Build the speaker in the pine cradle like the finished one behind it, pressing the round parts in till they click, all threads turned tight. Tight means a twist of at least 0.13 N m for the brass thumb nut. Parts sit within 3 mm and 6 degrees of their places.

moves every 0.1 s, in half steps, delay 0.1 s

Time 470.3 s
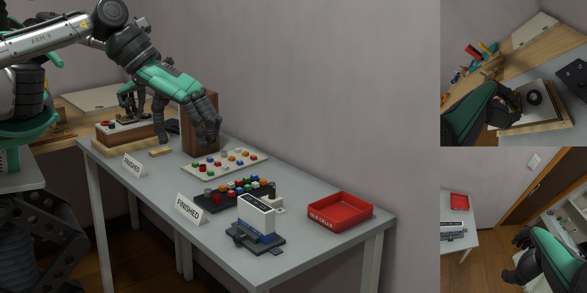C522 R488573443500600500598500480060t515509624i521584625m504584625r488585622l473587609e392543406 L432631647500600500575500434008t516465624i524443625m506441626r490460562l479460556e371559645

L497500499499544498500t500481493i498508497m500511495r500500497l500500498
L497498499500546500500t499478492i498509497m500512495l500500498e472488504
L498500501500548500500t499476490i497510496m500512494r500499497l500499498
L500500500500548500500t499474489i497511495l500499498
L500498500502546499500t498478491i498510496m500510495r500499498
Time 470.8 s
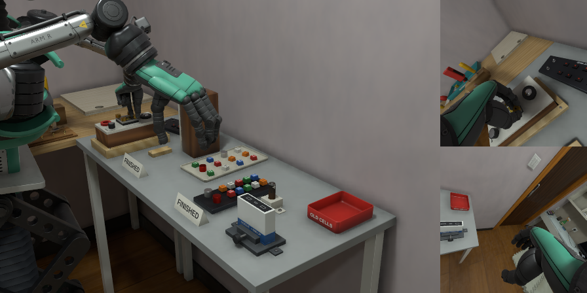C522 R487573443500600500598500480060t515509624i521584625m504584625r488585622l473587609e392543406 L432631647500600500543500409007t518465624i524442625m506443625r490460558l478459552e365557646

L501498502501546497500t496481492i498510496m500508496r500499498l500499499
L501498502499548498500t495479492i498512496m500508496
L500498500500548500500t494477490i497513495m499509495r500498499
L500498500500548500500t493476490i497515495
L500498500500546500500t492477490i497516494
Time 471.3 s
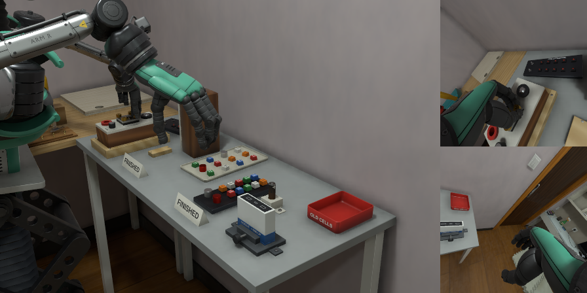C522 R487573443500600500598500480060t515509624i521584625m504584625r488585622l473587609e392543406 L431631647500600500500500400006t522463624i524440626m505444625r490458556l478458551e354558646

L500498500499546498500t491477490m501508496
L500498500499548498500t489479490i497517493
L502496499499548498500
L502496499500544500500t485480491m500506497
L503496498500530500500
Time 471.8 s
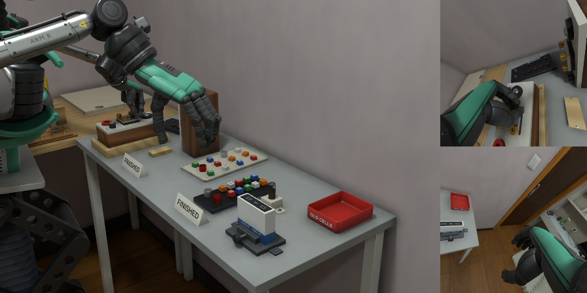C522 R487573444500600500598500480060t515509624i521584625m504584625r488585622l473587609e392543406 L431631648500600500459500409002t526460623i525440626m505447624r490457556l478458551e341559645

hold
hold
hold
L501490497499500498500t489486494i497513495m501503498
L501482497t495495499i499505499m500501500
L502476499t500501500i500499500m500499500
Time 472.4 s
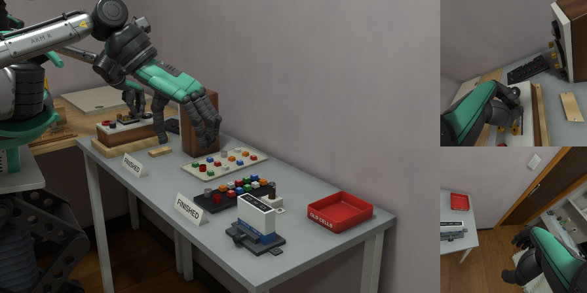C522 R487573444500600500598500480060t515509624i521584625m504584625r488585622l473587609e392543406 L431631647499600500451500413001t526459623i525439626m505447624r490457556l478458551e337559644

L502474499i500501500
Lt502504500i500498500
L499498498t496509502i500494500m500491501r500502503l500500502
Lt493511502i499493500m501488501r500502506l501502505
L498500501t492510502i499495500r500501504l500501503
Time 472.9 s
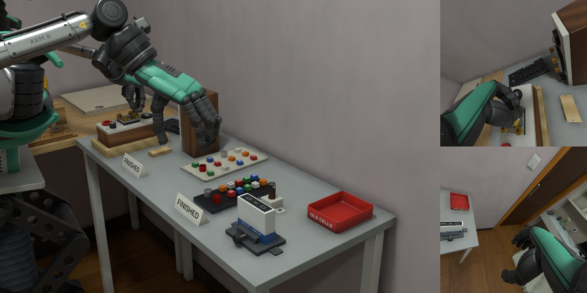C522 R487573443500600500598500480060t515509624i521584625m504584625r488585622l473587609e392543406 L432627647500600500451500413005t525462623i525438626m505445624r490458556l478458552e336559644

Lt494507501r500500503l501502505
Lt496503500m501498500r500500502
Lt497502500
Lr500500502l500500502
L500496500t499502500i500499500m500498501r500500502
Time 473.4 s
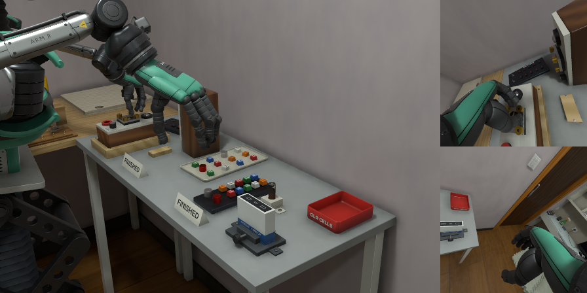C522 R487573443500600500598500480060t515509624i521584625m504584625r488585622l473587609e392543406 L431627647500600500451500413023t516472625i524433626m506434625r490459562l479461558e336559644

L500476500t500507500i500493500m500492501
L496450498t500513500i500488500m500487500r500500502
L487426492t500516500i500484500m500484500
L477414484
L466418477m500494500r500501501
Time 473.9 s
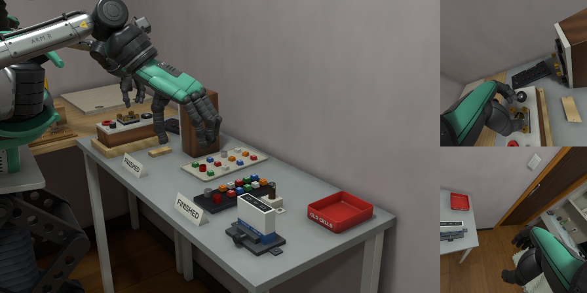C522 R488573443500600500598500480060t515509624i521584625m504584625r488585622l473587609e392543406 L430617646500600500451500413047t515484625i524422626m506422626r490459565l478461559e333558643

L459428472
L464446476
L473462482
L486480490
hold
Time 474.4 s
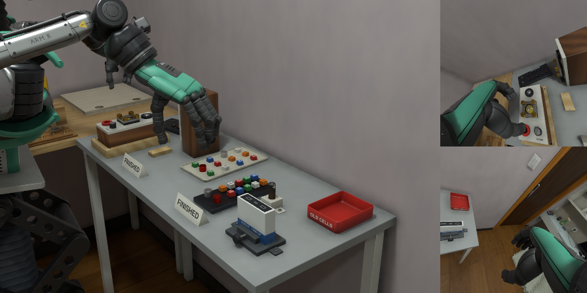C522 R487573443500600500598500480060t515509624i521584625m504584625r488585622l473587609e392543406 L422600640501600500451500413059t515490625i524416626m506416626r490460566l478461559e325558639

hold
hold
hold
hold
hold
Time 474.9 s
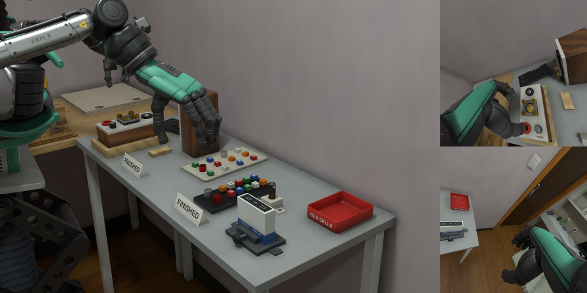C522 R487573443500600500598500480060t515509624i521584625m504584625r488585622l473587609e392543406 L421599640500600499451500413059t515490625i524416626m506416626r490460566l478461559e325558639

hold
hold
hold
hold
hold
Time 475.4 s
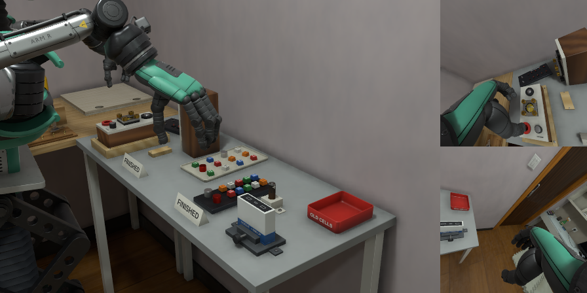C522 R487573443500600500598500480060t515509624i521584625m504584625r488585622l473587609e392543406 L421599640500600499451499413059t515490625i524416626m506416626r490460566l478461559e325558639

done
